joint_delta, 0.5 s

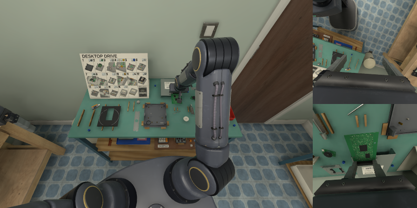R joints -14 42 -32 104 -7 9 12, 553 -293 69, 43 -11 -90, 25 97 0, 47. L joints 15 -5 -4 96 -19 82 -18, 328 406 324, 0 0 -100, 0 100 0, 110. Torso joints 540. Base. Head -15 54. Camera 43 -18 724, 56 -15 -81, -26 -97 0

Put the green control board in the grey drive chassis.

R267576409556565487627490 L500500500500501500499500 B500500500
